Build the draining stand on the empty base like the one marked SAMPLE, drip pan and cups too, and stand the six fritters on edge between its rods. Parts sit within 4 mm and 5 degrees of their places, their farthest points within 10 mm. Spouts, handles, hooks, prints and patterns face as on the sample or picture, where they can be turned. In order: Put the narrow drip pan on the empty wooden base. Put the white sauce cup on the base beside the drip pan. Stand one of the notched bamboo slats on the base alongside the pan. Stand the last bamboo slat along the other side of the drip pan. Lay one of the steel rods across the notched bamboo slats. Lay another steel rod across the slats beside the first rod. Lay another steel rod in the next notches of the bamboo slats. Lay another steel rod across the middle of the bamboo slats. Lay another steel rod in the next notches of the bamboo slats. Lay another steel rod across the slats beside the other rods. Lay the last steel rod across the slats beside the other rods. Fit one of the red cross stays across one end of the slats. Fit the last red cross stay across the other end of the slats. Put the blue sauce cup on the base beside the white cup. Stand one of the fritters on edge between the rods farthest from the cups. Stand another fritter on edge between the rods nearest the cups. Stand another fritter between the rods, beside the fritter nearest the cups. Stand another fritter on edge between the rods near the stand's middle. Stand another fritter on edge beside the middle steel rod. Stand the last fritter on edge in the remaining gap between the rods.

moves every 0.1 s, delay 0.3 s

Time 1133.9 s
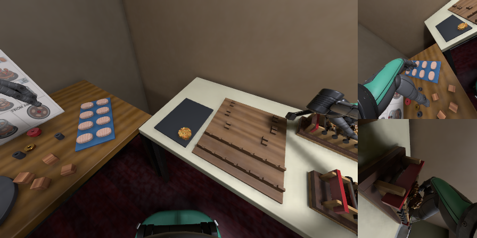C548 R660587315566551445564500577033t516513625i515577625m507545567r490542559l479540554e628537243 L400550298500600501459501409096t515512623i521394624m504394625r487393622l472396602e382512194

Rt500501500i500500501
Rt500499500i500501500
Rt500498500i500501500
Rt500497500i500502499
Rt500497500i500503500
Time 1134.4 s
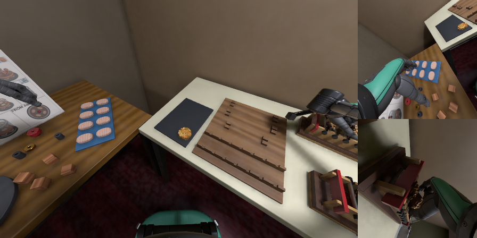C548 R660587315566551445564500577035t516512625i515579626m507545567r490542559l479540554e628537243 L400550298500600501459501409096t515512623i521394624m504394625r487393622l472396602e382512194

Rt500496500i500503500
Rt500498500i500503500m500500502r500500502l500500502
hold
Rt500501500i500502500m500499504r500498503
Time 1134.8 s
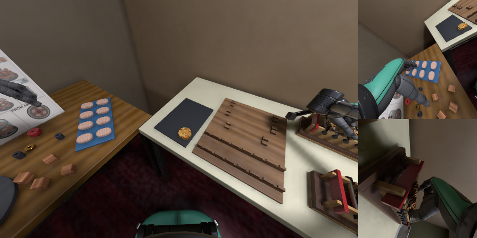C548 R660587315566551445564500577039t515509625i515581625m507545567r490542559l479540554e628537243 L400550298500600501459501409096t515512623i521394624m504394625r487393622l472396602e382512194

Rm500499504r500498503l500500502
Rr500500502
Rm500500502r500500502
Rm500500502r500500502l500500501
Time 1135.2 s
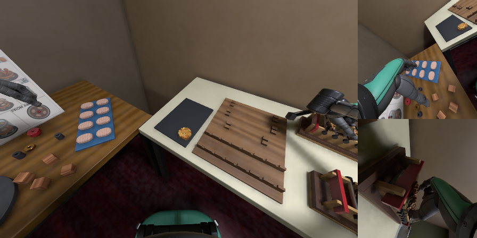C548 R660587315566551445564500577041t515508625i515584625m507544570r490541561l478540556e628537243 L400550298500600501459501409096t515512623i521394624m504394625r487393622l472396602e382512194

Rl500500501
Rt500502500i500497500m500500502r500500502l501499503
Rt500507500i500492500l501499502
Rt500511500i500489500
Rt500510500i500495500
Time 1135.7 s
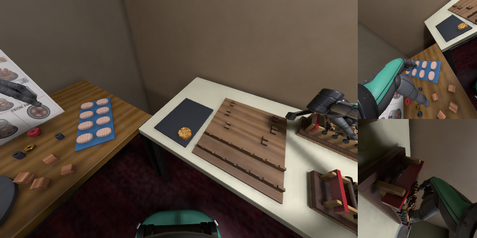C548 R660587315566551445564500577040t515509625i515584625m506543573r491540564l478540557e628537243 L400550298500600501459501409096t515512623i521394624m504394625r487393622l472396602e382512194

Rt500503500i500495500
Rt500498500i500499500
Rt500500499i500496499m500500499r499500499l500500499
Rt500502499i500496499m500500497r499500498l500500498
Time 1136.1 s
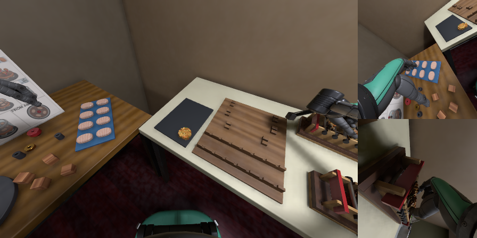C548 R660587315566551445564500577026t515519625i515575626m506543574r491540566l479539559e628537243 L400550298500600501459501409096t515512623i521394624m504394625r487393622l472396602e382512194

hold
Ri500498500m500500497r500501498l500500498
hold
Rt500501500
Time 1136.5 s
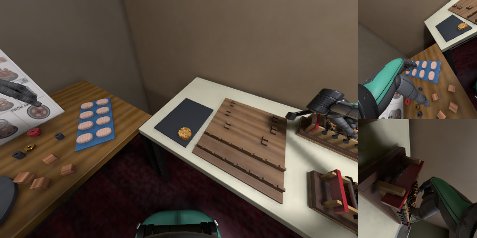C548 R660587315566551445564500577024t515519624i515571625m507543573r490540564l479539558e628537243 L400550298500600501459501409096t515512623i521394624m504394625r487393622l472396602e382512194

Rt500502500i500498500
hold
R500499500t500501500i500499500
Rt500499500i500501500
R500492500
R499481500t500497500i500502500
R490475502502498503500t500494500i500507500m500500501r500500501l500500501
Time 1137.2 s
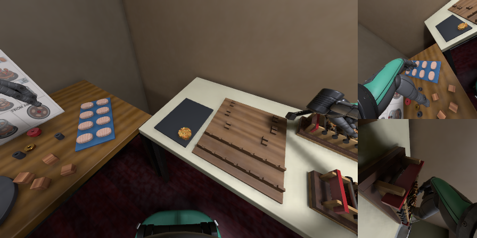C548 R660587315566551445564500577023t515519624i515570625m507543570r490541563l478539557e628537243 L400550298500600501459501409096t515512623i521394624m504394625r487393622l472396602e382512194

R476479506505494508500t500489500i500513500m500500502r500500502l500500502
R463486511508490512500t500489500i500514500m500500503
R457492512509488513500t500493500r500500502
R455496512509488514500m500500502l501500501
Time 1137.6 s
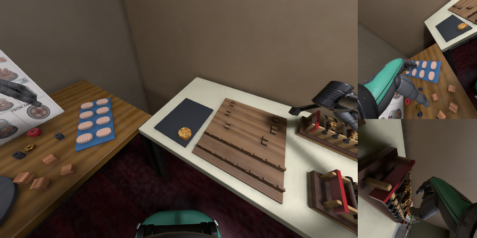C548 R657580316566554447563500578029t515515624i515575625m507543571r490541563l478539557e628536241 L400550298500600501459501409096t515512623i521394624m504394625r487393622l472396602e382512194

R455498511508488515500r500499501
R455499510507488516500
R454499509507488516500
R453501508507488516500
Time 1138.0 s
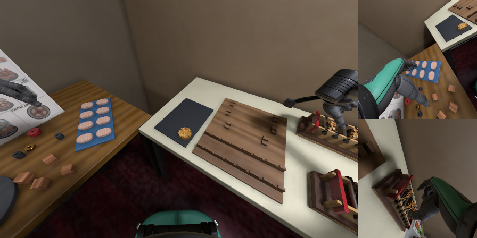C548 R640578322561571465549500587044t515507624i515586625m507543574r490541565l479539559e629534238 L400550298500600501459501409096t515512623i521394624m504394625r487393622l472396602e382512194

R453502508506488516500i500501500
R452505507505488517500
R452505506504488517500
R452505504504488517500
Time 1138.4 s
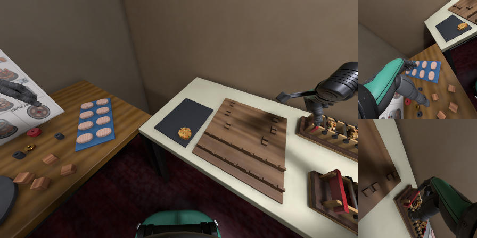C548 R621578326549585482534501594044t515507624i515587625m507543574r490540566l479539559e629533236 L400550298500600501459501409096t515512623i521394624m504394625r487393622l472396602e382512194

R451505504503488517500
R450506503503488517500
R449506502502488518500
R449506501501488518500
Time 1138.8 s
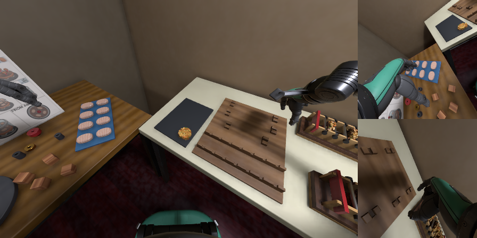C548 R598581329528596495515501599044t515507624i515587625m507543574r490540566l479539559e629532236 L400550298500600501459501409096t515512623i521394624m504394625r487393622l472396602e382512194

R449506500500487518500
R448506500500487517500
R448506499499488517500
R447507498498488517500
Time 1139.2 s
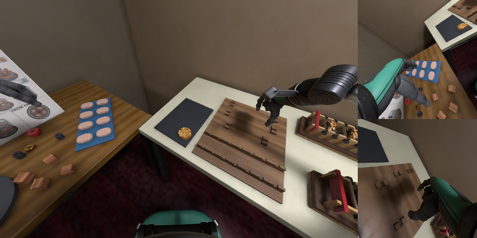C548 R577583329505600499498501600044t515507624i515587625m507543574r490540566l479539559e629533238 L400550298500600501459501409096t515512623i521394624m504394625r487393622l472396602e382512194

R446507497497488517500e496504520
R445507496497488517500
R445506496496488517500
R444508494495488517500
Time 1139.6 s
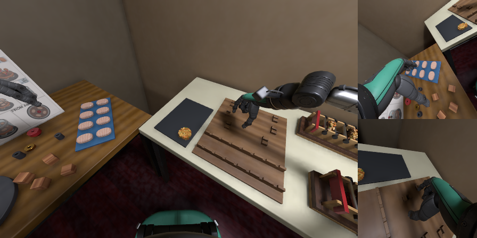C548 R555586329482598495481501598044t515507624i515587625m507543574r490540566l479539559e627536245 L400550298500600501459501409096t515512623i521394624m504394625r487393622l472396602e382512194

R444507494495488517500
R443507493494488516500
R443507493494488515500
R451509493494490513500
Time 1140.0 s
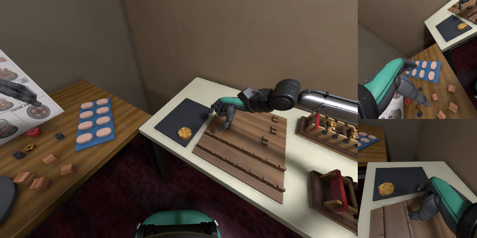C548 R534588326464592486467501594044t515507624i515587625m507543574r490540566l479539559e625538253 L400550298500600501459501409096t515512623i521394624m504394625r487393622l472396602e382512194

R466511495496493510500
R482510497498496506500
R493505499
hold
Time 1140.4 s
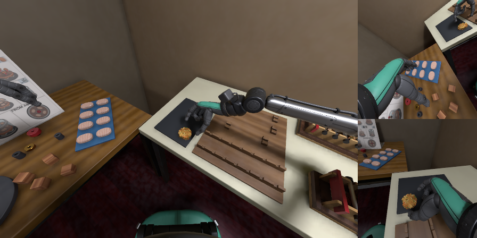C548 R512592323449581472452501588044t515507624i515587625m507543574r490540566l479539559e617546266 L400550298500600501459501409096t515512623i521394624m504394625r487393622l472396602e383512193

R500500500
hold
hold
R501507500
R501515500499501500500
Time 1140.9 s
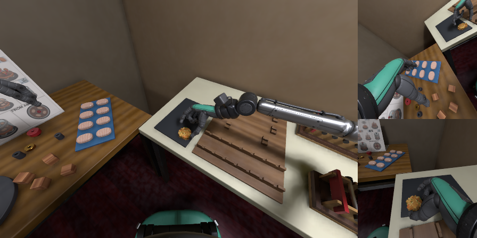C548 R509593323448580471451500587044t515507624i515587625m507543574r490540566l479539559e616548267 L400550298500600501459501409096t515512623i521394624m504394625r487393622l472396602e382512194

R501519500
R500517500
R500511500
hold
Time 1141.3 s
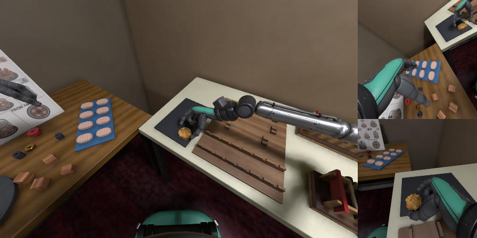C548 R510598323447580470452501588044t515507624i515587625m507543574r490540566l479539559e616549267 L400550298500600501459501409096t515512623i521394624m504394625r487393622l472396602e382512194

hold
hold
Rt500506500i500493500
Rt500512500i500488500
Rt500512500i500487500
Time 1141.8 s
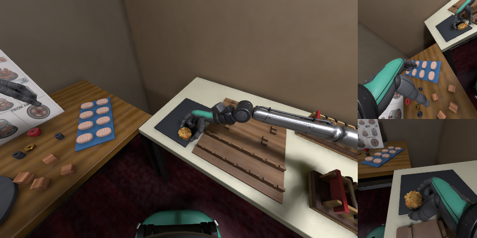C548 R510601323447580470452501588044t515507624i515587625m507543574r490540566l479539559e616550267 L400550298500600501459501409096t515512623i521394624m504394625r487393622l472396602e382512194

Rt500510500i500493500
Rt501502500i501496500m500500499
Rt501503500i501495500m500500497r500500497l500500498
hold
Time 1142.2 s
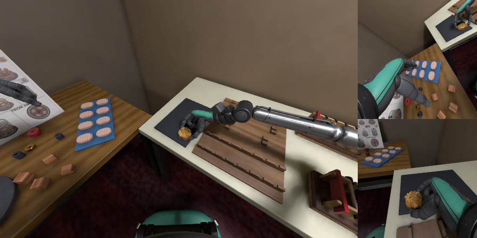C548 R510601323447580470452501588034t515513624i515580625m507543574r490540566l479539559e616550267 L400550298500600501459501409096t515512623i521394624m504394625r487393622l472396602e382512194

Rt500506499i500493499m500500497r500500497l500500497
Rm500500497r500500497
Rm500500497r500500497l501501498
hold
R500498500m500500498r500501498l500501498
R500488500e502492501
R503476501501501499500
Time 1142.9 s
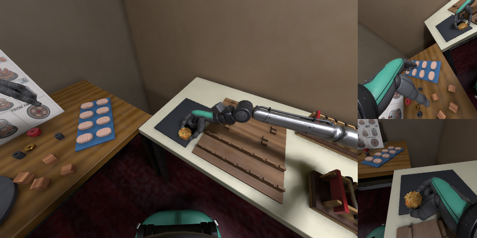C548 R510601323447580470452501588033t515513624i515578625m507543569r490540561l479540555e616550267 L400550298500600501459501409096t515512623i521394624m504394625r487393622l472396602e382512194

R516470503502504495500
R531471505504506492500
R546477507505509489500
R554484509506511487500
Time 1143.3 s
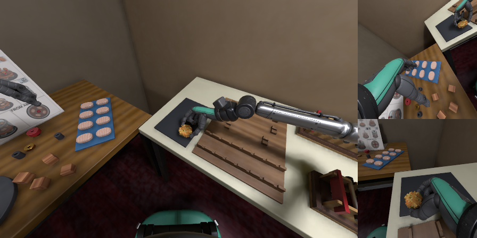C548 R511595323448581472453501588033t515514624i515578625m507543567r490541560l478541554e616548267 L400550298500600501459501409096t515512623i521394624m504394625r487393622l472396602e383512193

R557488509506512485500
R557489508505512484500
R557488507504513484500
R558488507504513483500
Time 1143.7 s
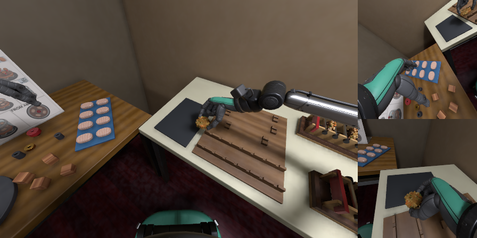C548 R529587327459590484465500594033t515514624i515578625m507543567r490541559l478541554e622541258 L400550298500600501459501409096t515512623i521394624m504394625r487393622l472396602e382512194

R557489506503513483500
R556489505502513483500
R555489504501513483500
R554489503501512483500
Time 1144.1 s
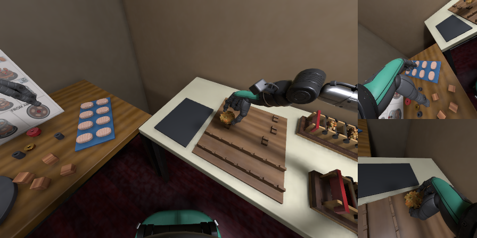C548 R556582330481598496484501599033t515514624i515578625m507543567r490541559l478541554e627535245 L400550298500600501459501409096t515512623i521394624m504394625r487393622l472396602e382512194

R553489502500512482500
R553489501499513482500
R552490500499513483500
R552490499498513483500
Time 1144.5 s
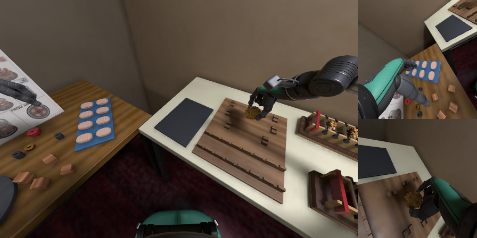C548 R576578331500600499499501600033t515514624i515578625m507543567r490541559l478541554e628533240 L400550298500600501459501409096t515512623i521394624m504394625r487393622l472396602e382512193

R551490497497513483500
R550490497496513483500
R549490496496513483500
R549491495495512483500
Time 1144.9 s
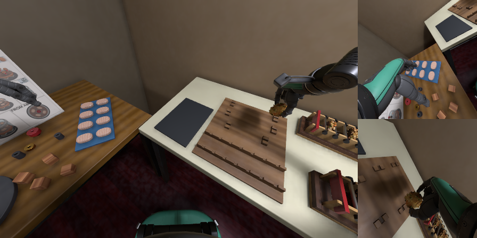C548 R600574331526597494520501598033t515514624i515578625m507543567r490541559l478541554e629532237 L400550298500600501459501409096t515512623i521394624m504394625r487393622l472396602e382512194

R548492494494512483500
R548494493493513484500
R547495492492513484500
R547497491492513485500t499506500m500501499r500501499
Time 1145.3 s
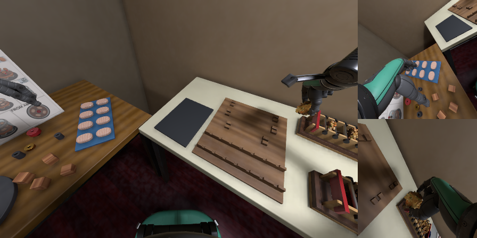C548 R618570329542589484535501594033t515514624i515578625m507543567r490541559l478541554e629532237 L400550298500600501459501409096t515512623i521394624m504394625r487393622l472396602e383512193

R546499489491513485500
R545502488491512485500
R542512489491511486500
R536523490492510488500
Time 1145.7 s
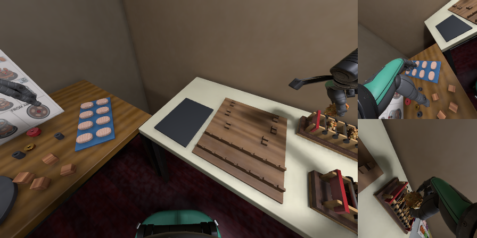C548 R638568324555576466551501586033t515514624i515578625m507544567r490541559l478541554e628533239 L400550298500600501459501409096t515512623i521394624m504394625r487393622l472396602e383512193

R522529494495506493500e500503506
R509527498e499501504
R501516500
R499508500
